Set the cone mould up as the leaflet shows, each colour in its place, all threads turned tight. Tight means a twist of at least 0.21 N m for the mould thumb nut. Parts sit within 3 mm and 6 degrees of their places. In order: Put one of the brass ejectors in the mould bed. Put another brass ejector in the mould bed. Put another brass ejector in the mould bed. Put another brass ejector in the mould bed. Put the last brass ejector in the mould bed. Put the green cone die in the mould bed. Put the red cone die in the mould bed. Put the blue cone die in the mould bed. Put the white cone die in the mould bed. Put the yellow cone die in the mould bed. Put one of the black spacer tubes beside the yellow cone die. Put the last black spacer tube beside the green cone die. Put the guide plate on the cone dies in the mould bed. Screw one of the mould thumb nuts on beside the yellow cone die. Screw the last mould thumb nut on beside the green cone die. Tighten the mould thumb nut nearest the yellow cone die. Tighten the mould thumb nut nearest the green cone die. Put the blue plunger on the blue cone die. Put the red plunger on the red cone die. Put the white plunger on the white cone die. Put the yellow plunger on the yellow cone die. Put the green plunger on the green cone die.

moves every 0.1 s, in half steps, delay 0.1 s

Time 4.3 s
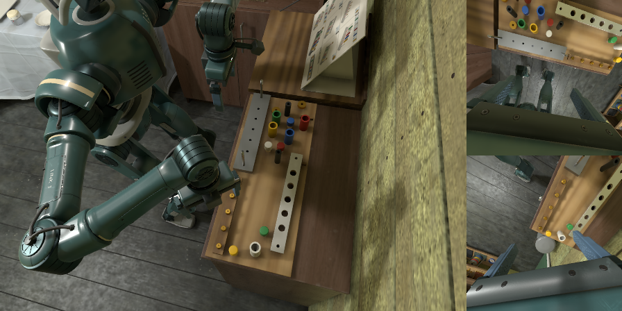C560 R479666317500600500590500544110e414631285 L486655390500600501477500403110e501608463

hold
hold
R499518492500500500460 L500480500
R498540486500502500460 L502460504500500500460
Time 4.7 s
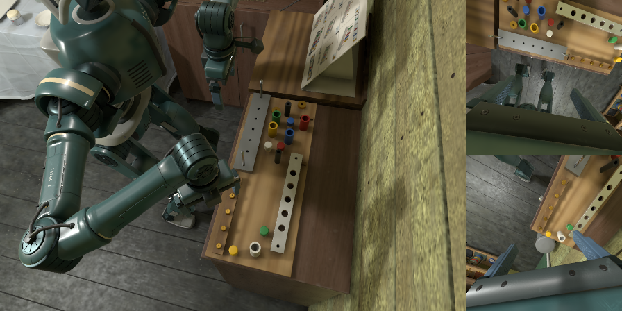C560 R479667317500600500590500544107e413632285 L486654391500600500477500403110e501607464

R495564478500502500460 L512460515500502500460
R495580474500502500460 L526472529500504500460
R497594472500502500460 L542488549500506500460
R496604470500502500460 L554500564500508500460
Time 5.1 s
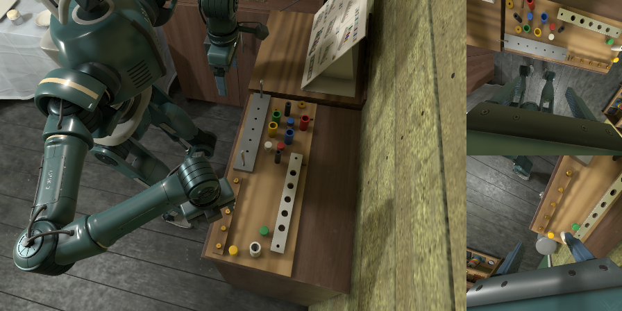C560 R478681312500600500590500543075e409634284 L490648395500600500475500403084e500605467

R494604470500502500460 L562514575500510500462
R494602470498502500466 L569520582500510500500
R495592476 L571528584500510500500e498528581
R498582482500502500500 L573532586502512500500
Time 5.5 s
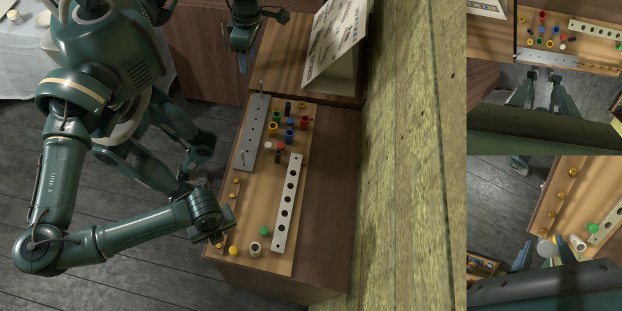C560 R477703306499600500591501541039e406639284 L503651411499600500468500405048e502611482

R499558490 L569534582502512500500
R500538496 L569536582500510500500
R500516500 L569538582500510500500
R500504500 L568540580500510500500
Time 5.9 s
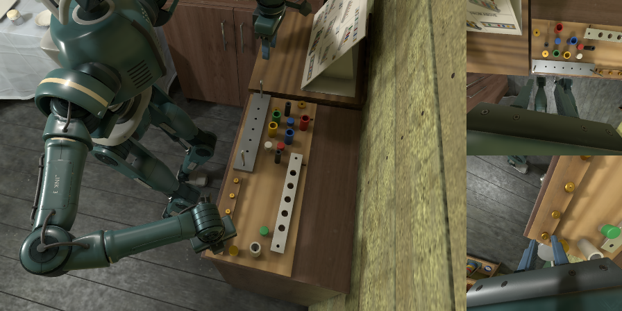C560 R477715304499600500591501541028e407642284 L520660431499600500460499409042e499620501

R500500500 L570542580500510500500
L568542578500510498500e481520545
L562540575502510498500
L555534566502508500500
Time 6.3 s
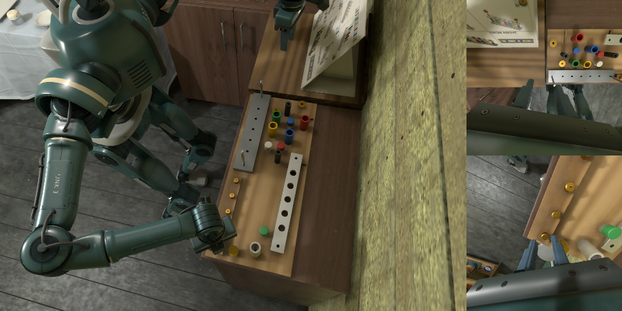C560 R477715304499600500591501541028e407642284 L533668446499600499454499411042e497624509

L545528551500506500500
L533520536500504498500
L517510520
L505504505500502500500
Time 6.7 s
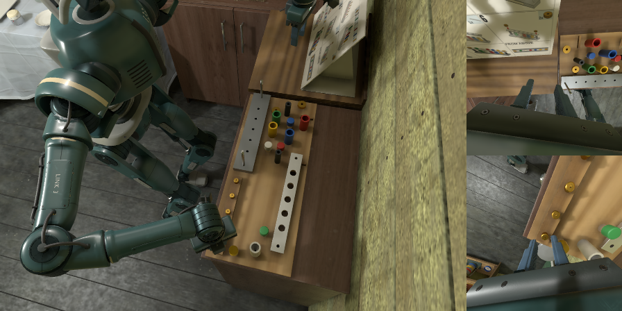C560 R477715304499600500591501541028e407642284 L541673456499600500450499413042e495627513

hold
hold
R502518502
R502536502
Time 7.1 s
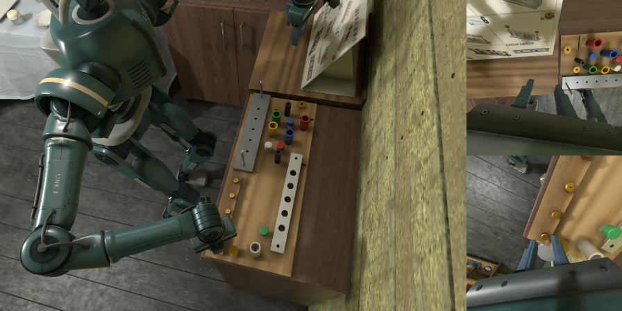C560 R477716305499600500591501541028e407642284 L541673456499600500449499414042e494627514

R502536500500502500500
R500522500
R500510500
hold
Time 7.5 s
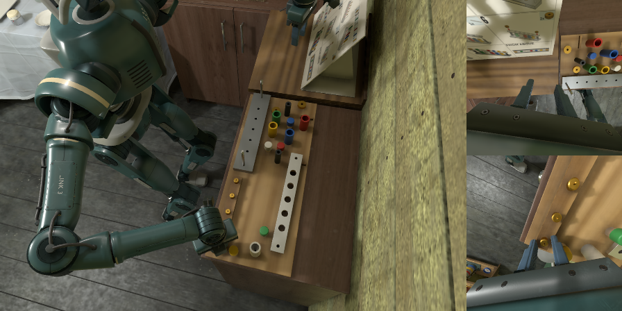C560 R477721305499600500592501540028e408644285 L541673456499600500449499414042e494627514

hold
R500500500500500500472
hold
hold
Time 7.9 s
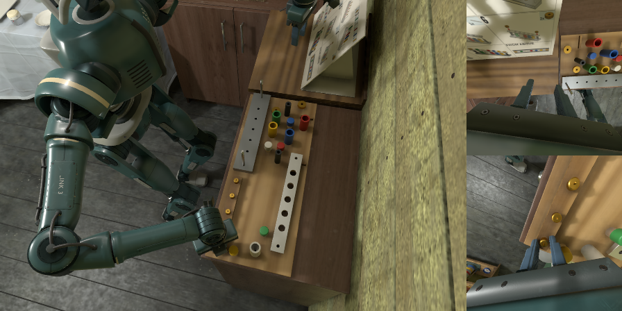C560 R477721305499600500592501540015e408644285 L541673456499600500449499414042e494627514

hold
R500496500
R500480500
R500458504
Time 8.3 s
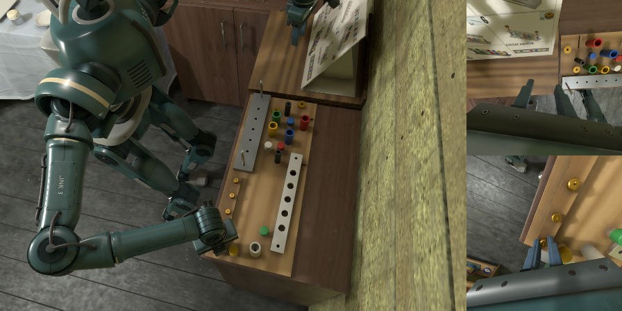C560 R477721305499600500592501540014e408644285 L541673456499600500449499414042e494627514

R507440523e502482498
R514432547e518482500
R519432570
R522434584
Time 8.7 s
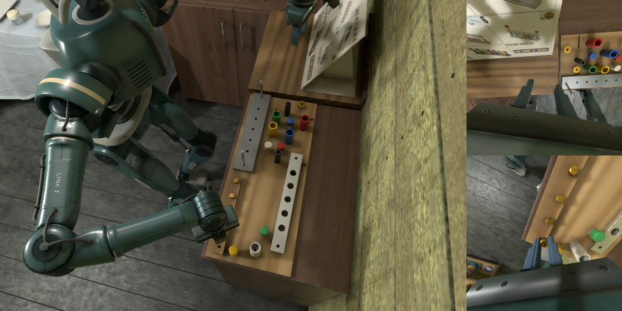C560 R479708311499600500592501540014e409641284 L541673456499600500449499414042e494627514

R526438594
R528444597
R528450599
R529454601
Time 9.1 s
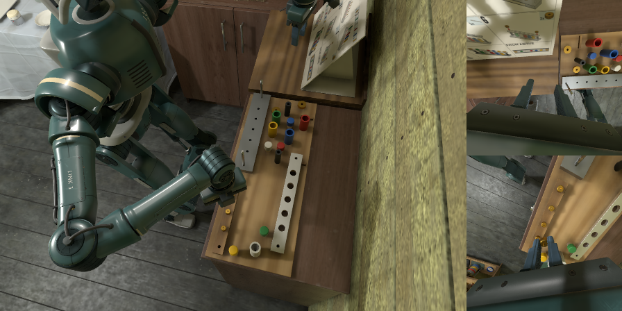C560 R485694334499600500592501540014e426639288 L541673456499600500449499414042e494627514

R527460601e589488537
R527468605e590488543
R529478605e589492551
R532488609e590498561
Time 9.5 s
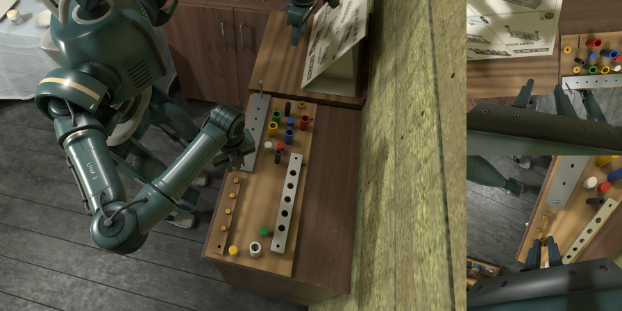C560 R490687353499600500592501540014e440638294 L541673456499600500449499414042e494627514

R529508607e583504566
R527534603e575516571
R522564584e556530562
R517590558
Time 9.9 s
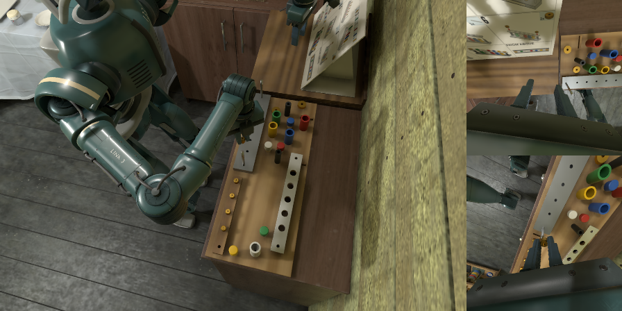C560 R497693377499600499592502540014e461641311 L541673456499600500449499414042e494627514

R510600531
R504600516
R500576504
R500548500
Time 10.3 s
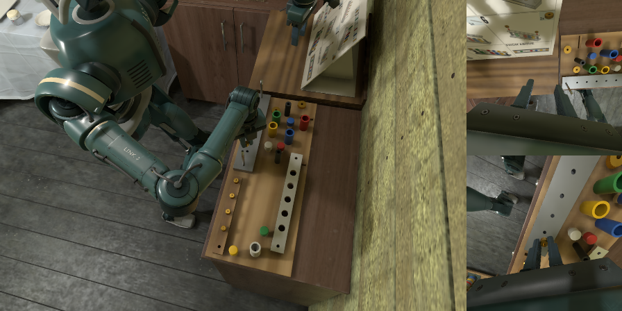C560 R498711382499600500592501540014e463648315 L541673456499600500449499414042e494627514

R500518498
hold
hold
hold
R502504500500498500500
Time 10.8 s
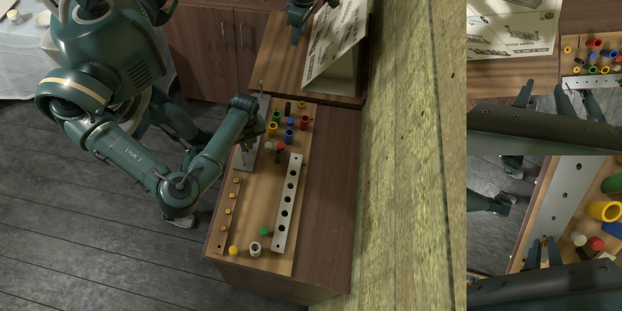C560 R498715382499600500592501540014e462652316 L541673456499600500449499414042e494627514

R502508500
R500516500
R500520500
R500520500
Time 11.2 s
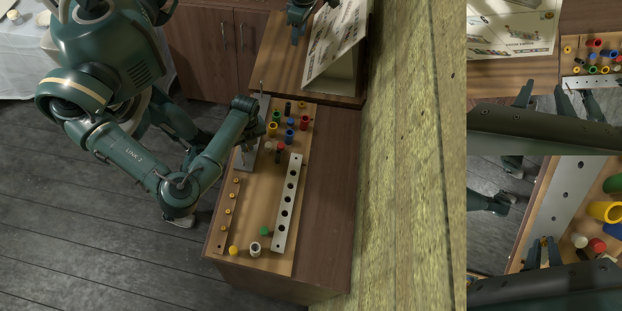C560 R498717382499600500591501541014e462652316 L541673456499600500449499414042e494627514

R500514500
R500508500
hold
hold
R500502500500500500511
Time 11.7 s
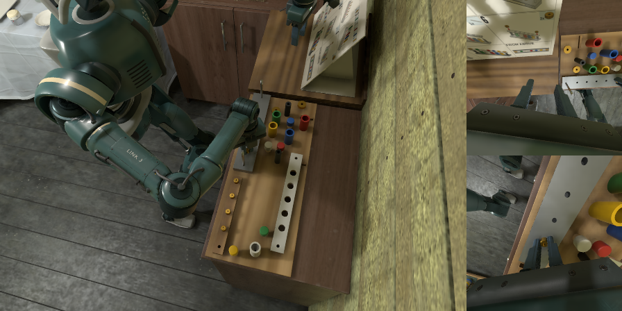C560 R498720382499600500591501541014e462654316 L541673456499600500449499414042e494627514

hold
hold
hold
R500484500
